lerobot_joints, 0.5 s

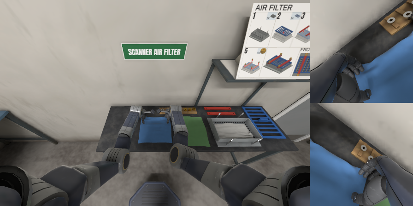R joints -27 40 44 41 -24 -47 -2, 603 -102 21, -18 5 -98, 98 0 -18, 45, tips 15 16 124, 21 77 125, 4 77 125, -13 77 122, -28 80 110. L joints -18 35 13 42 -10 -49 11, 599 91 20, -17 -5 -98, -98 0 17, 45, tips 15 -17 124, 21 -78 125, 4 -77 125, -13 -77 122, -28 -79 109. Torso joints 790. Base. Head 0 49. Camera 110 0 789, 66 0 -75, 0 -100 0
{"right_j1.pos": -27.3, "right_j2.pos": 39.9, "right_j3.pos": 43.7, "right_j4.pos": 40.7, "right_j5.pos": -23.7, "right_j6.pos": -47.2, "right_j7.pos": -1.6, "right_grip.pos": 47, "right_thumb_x.pos": 15.0, "right_thumb_y.pos": 16.4, "right_thumb_z.pos": 124.5, "right_index_x.pos": 20.9, "right_index_y.pos": 76.8, "right_index_z.pos": 125.0, "right_middle_x.pos": 4.2, "right_middle_y.pos": 77.0, "right_middle_z.pos": 125.1, "right_ring_x.pos": -12.6, "right_ring_y.pos": 77.5, "right_ring_z.pos": 121.6, "right_little_x.pos": -27.7, "right_little_y.pos": 79.6, "right_little_z.pos": 109.5, "left_j1.pos": -17.6, "left_j2.pos": 35.2, "left_j3.pos": 13.1, "left_j4.pos": 41.8, "left_j5.pos": -10.1, "left_j6.pos": -49.5, "left_j7.pos": 11.0, "left_grip.pos": 47, "left_thumb_x.pos": 15.3, "left_thumb_y.pos": -16.8, "left_thumb_z.pos": 124.4, "left_index_x.pos": 21.0, "left_index_y.pos": -77.6, "left_index_z.pos": 125.5, "left_middle_x.pos": 3.8, "left_middle_y.pos": -76.6, "left_middle_z.pos": 125.3, "left_ring_x.pos": -12.8, "left_ring_y.pos": -77.1, "left_ring_z.pos": 121.6, "left_little_x.pos": -27.9, "left_little_y.pos": -79.1, "left_little_z.pos": 109.1, "t1.pos": 790.3, "forward.pos": 0.0, "left.pos": 0.0, "turn_left.pos": 0.0, "pan.pos": 0.1, "tilt.pos": 48.7}

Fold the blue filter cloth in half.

{"right_j1.pos": -30.8, "right_j2.pos": 36.6, "right_j3.pos": 44.3, "right_j4.pos": 48.2, "right_j5.pos": -21.1, "right_j6.pos": -49.7, "right_j7.pos": -2.3, "right_grip.pos": 52, "right_thumb_x.pos": 14.8, "right_thumb_y.pos": 16.1, "right_thumb_z.pos": 124.8, "right_index_x.pos": 20.9, "right_index_y.pos": 76.7, "right_index_z.pos": 124.9, "right_middle_x.pos": 3.8, "right_middle_y.pos": 84.7, "right_middle_z.pos": 126.3, "right_ring_x.pos": -12.6, "right_ring_y.pos": 77.6, "right_ring_z.pos": 121.6, "right_little_x.pos": -27.6, "right_little_y.pos": 79.6, "right_little_z.pos": 109.5, "left_j1.pos": -19.0, "left_j2.pos": 31.6, "left_j3.pos": 13.1, "left_j4.pos": 49.2, "left_j5.pos": -9.6, "left_j6.pos": -52.1, "left_j7.pos": 11.3, "left_grip.pos": 50, "left_thumb_x.pos": 15.4, "left_thumb_y.pos": -16.1, "left_thumb_z.pos": 124.4, "left_index_x.pos": 21.0, "left_index_y.pos": -77.3, "left_index_z.pos": 125.5, "left_middle_x.pos": 3.6, "left_middle_y.pos": -82.6, "left_middle_z.pos": 126.5, "left_ring_x.pos": -13.2, "left_ring_y.pos": -77.2, "left_ring_z.pos": 122.5, "left_little_x.pos": -27.8, "left_little_y.pos": -79.2, "left_little_z.pos": 109.1, "t1.pos": 790.1, "forward.pos": 0.0, "left.pos": -0.2, "turn_left.pos": 0.0, "pan.pos": 0.0, "tilt.pos": 48.7}
